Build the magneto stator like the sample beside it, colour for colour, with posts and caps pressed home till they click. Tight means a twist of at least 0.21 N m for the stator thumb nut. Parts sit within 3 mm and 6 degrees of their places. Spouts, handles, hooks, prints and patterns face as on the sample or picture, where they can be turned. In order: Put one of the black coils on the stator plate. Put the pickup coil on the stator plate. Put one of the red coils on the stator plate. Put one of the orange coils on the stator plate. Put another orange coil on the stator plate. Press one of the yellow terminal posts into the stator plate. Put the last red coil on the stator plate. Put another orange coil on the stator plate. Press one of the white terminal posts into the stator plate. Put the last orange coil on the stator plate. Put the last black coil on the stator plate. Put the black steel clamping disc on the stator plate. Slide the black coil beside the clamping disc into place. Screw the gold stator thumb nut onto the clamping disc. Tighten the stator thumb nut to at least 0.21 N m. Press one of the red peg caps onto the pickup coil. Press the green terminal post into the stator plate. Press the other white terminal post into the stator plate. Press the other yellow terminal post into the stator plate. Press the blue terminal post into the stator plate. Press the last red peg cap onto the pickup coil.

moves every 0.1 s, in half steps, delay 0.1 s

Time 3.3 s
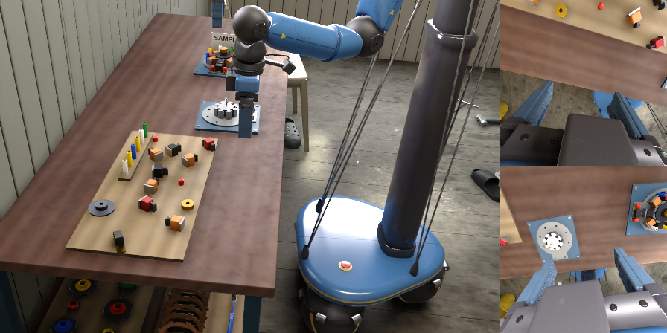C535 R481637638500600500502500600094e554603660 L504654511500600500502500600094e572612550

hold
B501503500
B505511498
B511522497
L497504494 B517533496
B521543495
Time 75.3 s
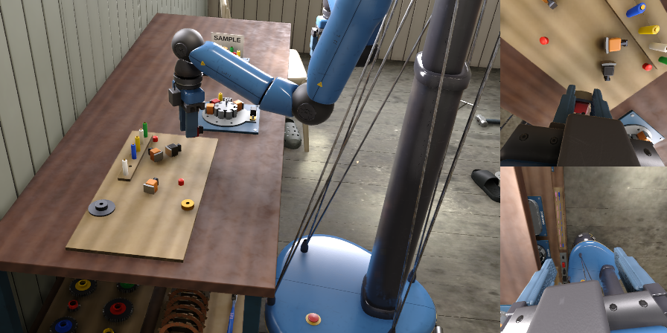C535 R574678685500600500599500513094e585642610 L471678548500600499441501581027e542640517

L548494619502428500500
L548496619502428500500
L548500617502432500500
L542504603502438500500
L534504586502448500500
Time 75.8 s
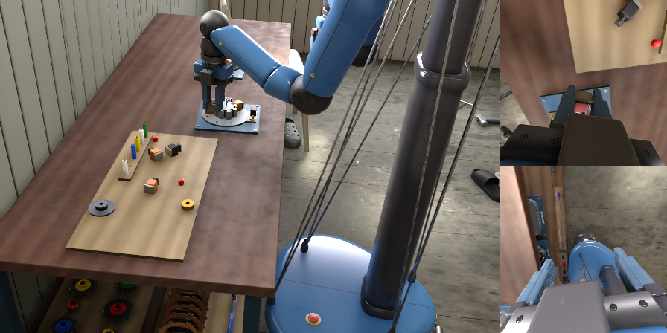C535 R574678685500600500599500513094e585642610 L485677580500600499404500528027e541637528

L524504559502464500500
L515504536502478500500
L506502517
L501500506500498500500
L500498500
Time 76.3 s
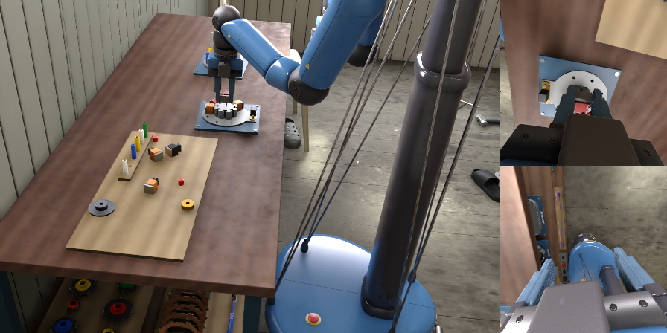C535 R574678685500600500599500513094e585642610 L489678591500600500400500504027e540636532

hold
L500500500
L500512500
L500524498
L502538498500498500500
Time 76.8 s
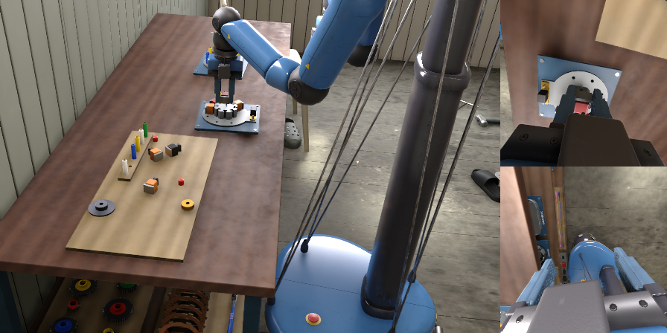C535 R574678685500600500599500513094e585642610 L489681591500600500400500504027e541636532

L502544500
L500536500
L500526500
L500518500
L500512500
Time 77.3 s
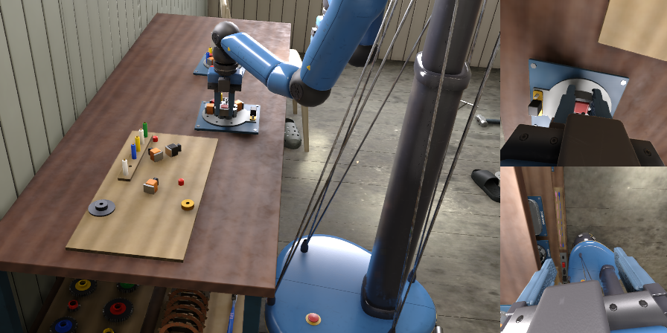C535 R574678685500600500599500513094e585642610 L489690591500600499400500503027e541637531

hold
hold
hold
L502508500
L502518500
L500520500
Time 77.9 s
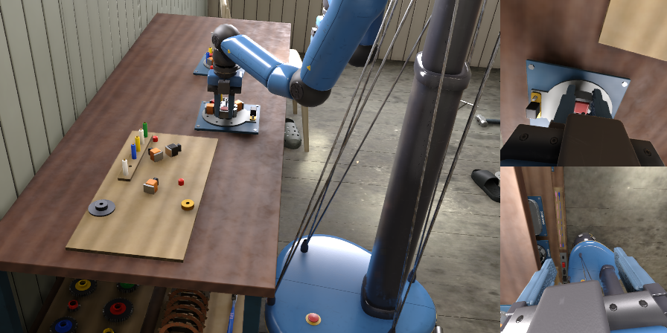C535 R574678685500600500599500513094e585642610 L490692591500600499400500503027e542637531

L500516500500500500510
L500508500500500500507
hold
hold
hold
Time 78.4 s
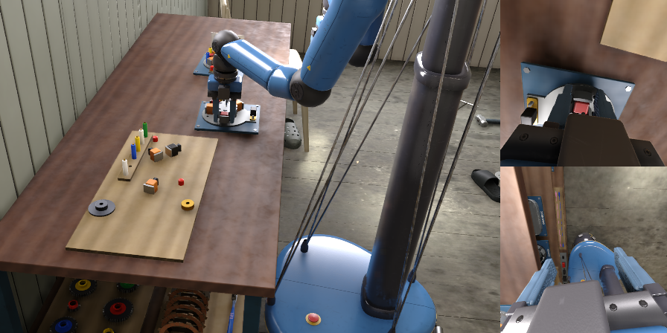C535 R574678685500600500599500513094e585642610 L489695591500600499400500503034e542637531

hold
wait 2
L500484500
L500468500
L500448498
L497436492500500500508
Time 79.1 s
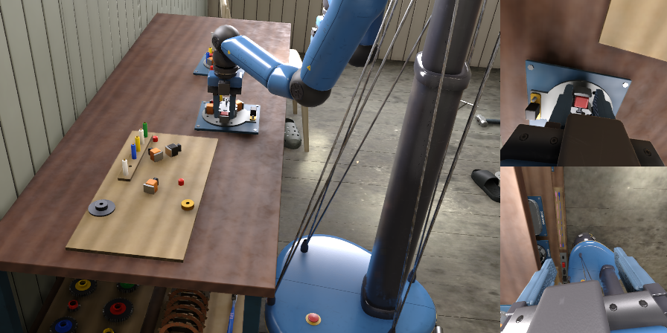C535 R574678685500600500599500513094e585642610 L489689591500600500400500503034e541637531

L486444470500504500500
L472464439500508500500
L457484407500510500500
L449496386500510500500
L446504378500512500500
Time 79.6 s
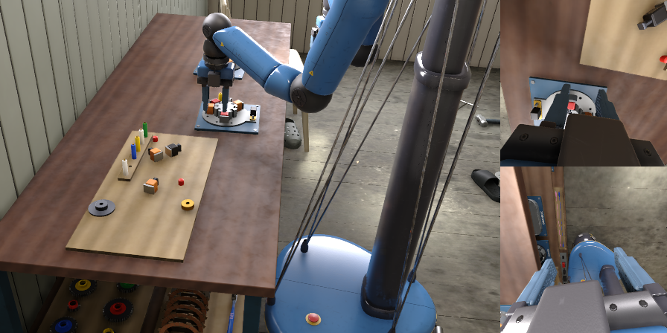C535 R574678685500600500599500513094e585642610 L481680572500600500400500510042e542638523

L443508376498514500500
L444510378498512500500
L444512378498512500500
L444516378498514500500
L444518378498514500500
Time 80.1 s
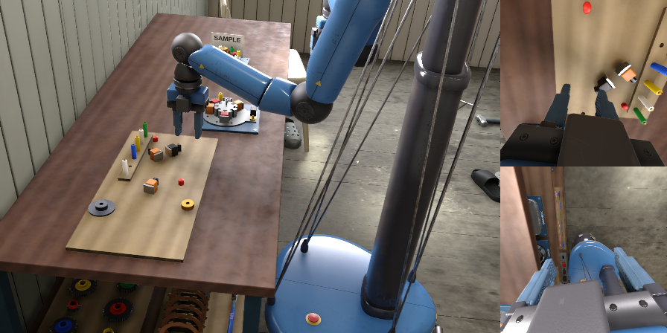C535 R574678685500600500599500513094e585642610 L465683539500600500403500522042e540639514

L443520376498512500500
L444520380498512500500
L449520392498512500500
L456520409500510502500
L469516435500506502500
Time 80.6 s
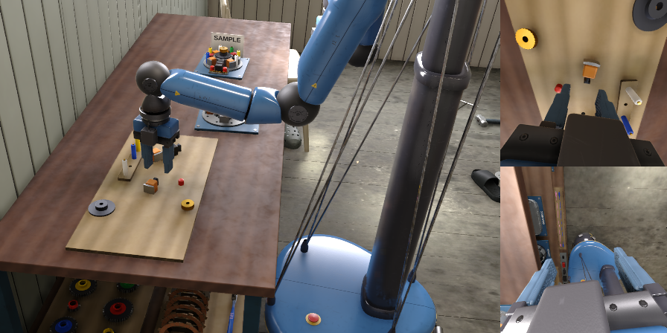C535 R574678685500600500599500513094e585642610 L451688508501600500406500533042e531637507

L481508460498504500500
L492502483
L497500496
hold
hold
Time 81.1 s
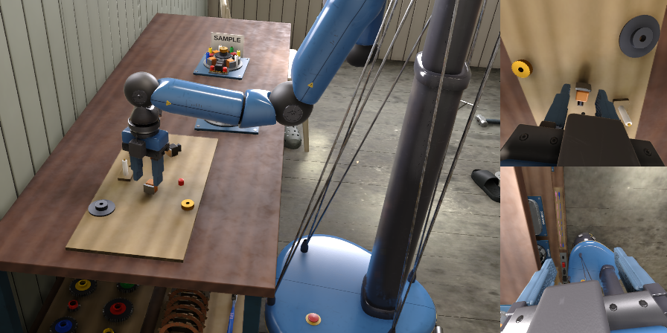C535 R574678685500600500599500513094e585642610 L449690503501600500406501535042e528636506

L500508500
L500516500
L500524500500498500500
L500530500
L500524500
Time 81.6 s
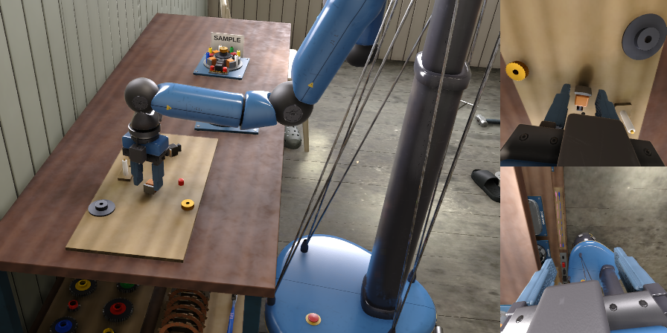C535 R574678685500600500599500513094e585642610 L449695503501600500406501534042e528636506

L500516500
hold
hold
L500500500500500500460
L500500500500500500460
L500498500500500500460
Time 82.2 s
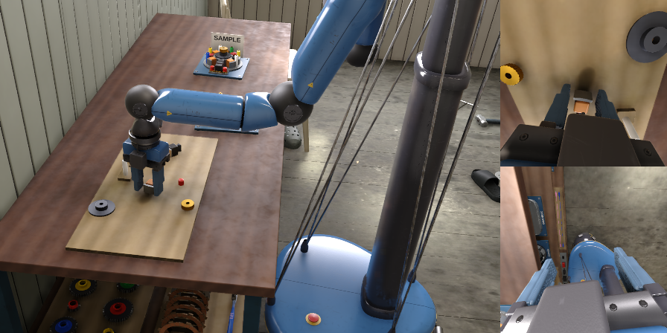C535 R574678685500600500599500513094e585642610 L449697503501600500406501534042e528636506

hold
L500500500500500500470
hold
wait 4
L500486500
L503470504
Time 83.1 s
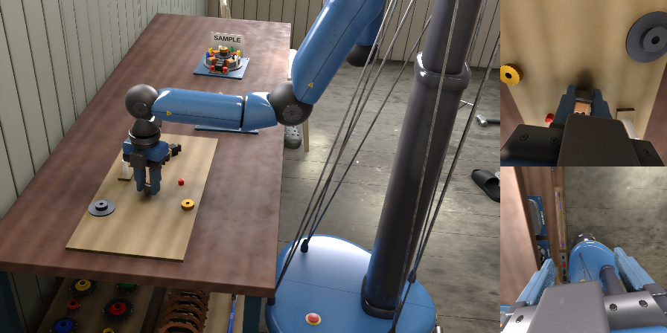C535 R574678685500600500599500513094e585642610 L449697503501600500406501534027e528636506

L510456527500504500500
L520452558500510500500
L528456591500514500500
L537466616500516500500
L541474628500518500500
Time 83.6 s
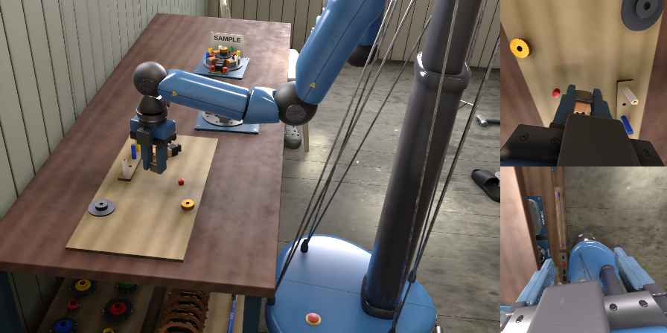C535 R574678685500600500599500513094e585642610 L454685518500600499409500541027e533638511

L541476630502520500500
L541478630502520500500
L541480630502518500500
L542484632502518498500
L542486632502520498500
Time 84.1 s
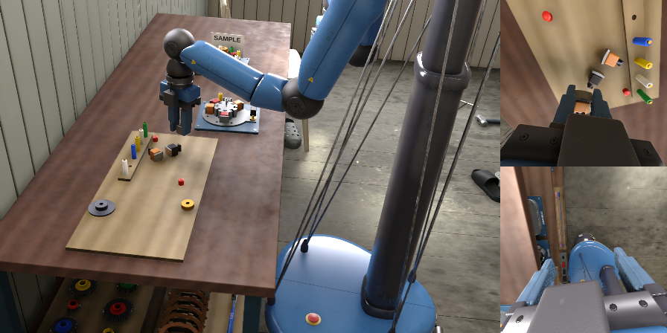C535 R574678685500600500599500513094e585642610 L465680554500600499418500557027e536637521

L542488632502520500500
L541490630502518500500
L538496620500518500500
L532502603500516500500
L522504574502510500500
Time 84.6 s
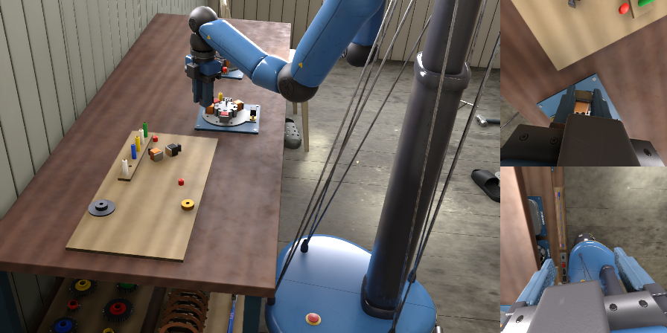C535 R574678685500600500599500513094e585642610 L476678588500600499429501571027e533633535

L514502545502506500500
L507502519
hold
hold
hold
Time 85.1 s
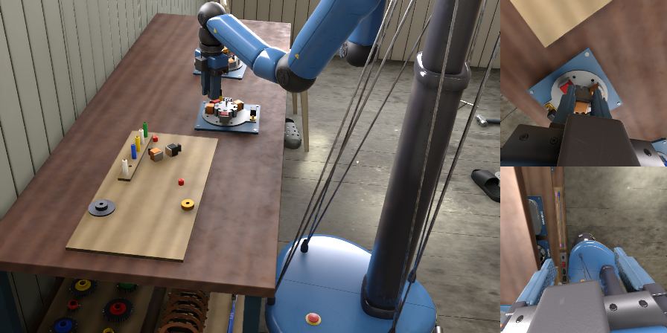C535 R574678685500600500599500513094e585642610 L479678596500600499432500573027e533631538

L500510500
L500524500
L500538500500498500500
L500544500
L500538500
